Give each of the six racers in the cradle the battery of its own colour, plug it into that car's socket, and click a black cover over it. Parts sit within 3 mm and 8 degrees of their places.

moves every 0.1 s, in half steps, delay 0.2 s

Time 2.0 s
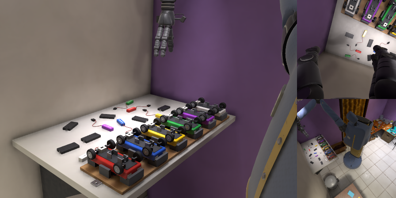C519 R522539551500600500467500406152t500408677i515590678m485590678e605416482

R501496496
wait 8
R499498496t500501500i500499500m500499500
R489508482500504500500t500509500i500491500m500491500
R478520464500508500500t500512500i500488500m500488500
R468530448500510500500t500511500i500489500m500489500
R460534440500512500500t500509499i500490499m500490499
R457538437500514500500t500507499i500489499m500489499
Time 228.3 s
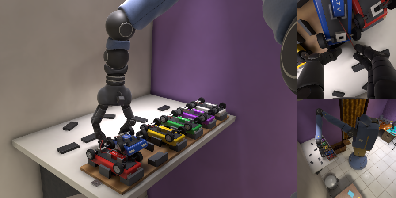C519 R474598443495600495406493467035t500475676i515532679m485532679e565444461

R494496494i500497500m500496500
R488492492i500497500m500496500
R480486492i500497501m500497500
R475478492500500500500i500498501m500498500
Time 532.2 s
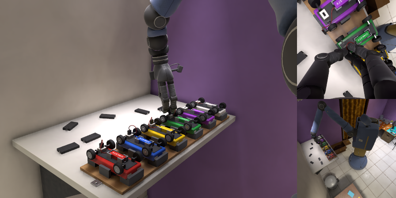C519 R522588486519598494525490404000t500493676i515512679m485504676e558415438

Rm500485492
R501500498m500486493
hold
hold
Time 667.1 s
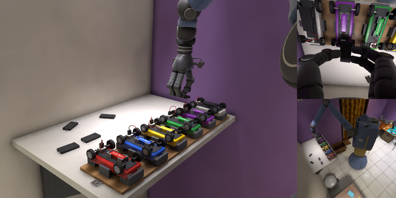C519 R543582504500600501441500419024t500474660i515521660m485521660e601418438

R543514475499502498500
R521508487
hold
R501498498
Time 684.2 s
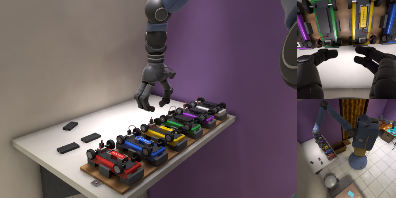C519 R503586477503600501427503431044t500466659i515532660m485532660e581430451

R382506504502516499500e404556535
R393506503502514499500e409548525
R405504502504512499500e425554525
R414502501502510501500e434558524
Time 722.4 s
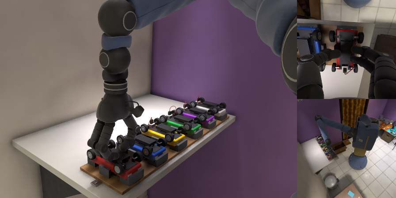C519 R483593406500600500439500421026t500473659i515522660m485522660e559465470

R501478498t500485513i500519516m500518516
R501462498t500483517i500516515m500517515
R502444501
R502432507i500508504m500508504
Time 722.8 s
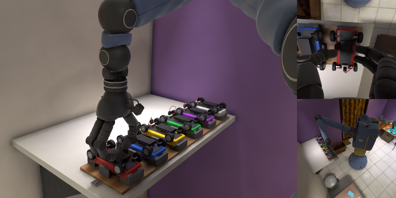C519 R483590406500600500439500421059t500459667i515541671m485540671e560462469

R503428526t500498501i500505502
R504434547
R507446567t500499499
R505458579e563468484
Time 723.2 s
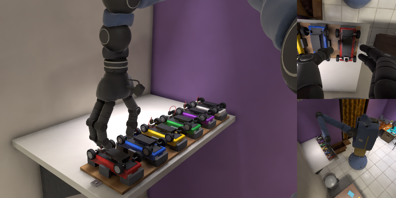C519 R483575411500600500439500420078t500449677i515550678m485550678e570453466

R506464583e556468481
R508466584t500499500e549472484
R508466584502502501500e543476484
R507466586
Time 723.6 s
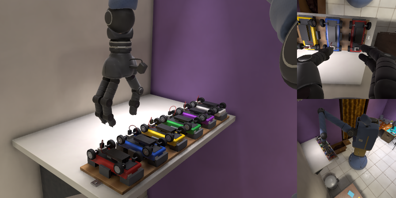C519 R484568427500600499439499420079t500449676i515550678m485550678e583446462

R508466584
R508466582
R509466580
R509468574
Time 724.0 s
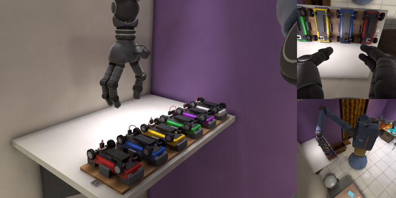C519 R486561445500600499439499421079t500448676i515550678m485550678e590441458

R505474558
R504482541
R502490520
hold
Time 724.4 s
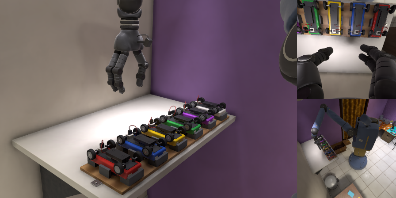C519 R487556460500600499439499421079t500448676i515550678m485550678e593439456

R503498497502500501500
hold
hold
R501496498
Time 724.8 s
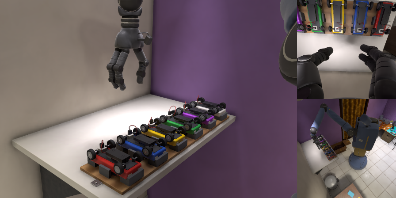C519 R487555461500600500439500421079t500448676i515550678m485550678e593438456

hold
hold
hold
hold
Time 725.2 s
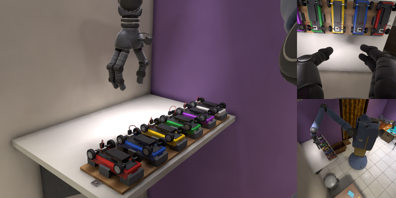C519 R487555461500600500439500421079t500448676i515550678m485550678e593438456

hold
hold
hold
hold
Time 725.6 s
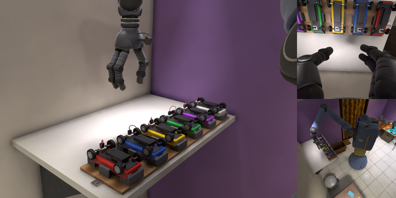C519 R487555461500600500439500421079t500448676i515550678m485550678e593438456

done
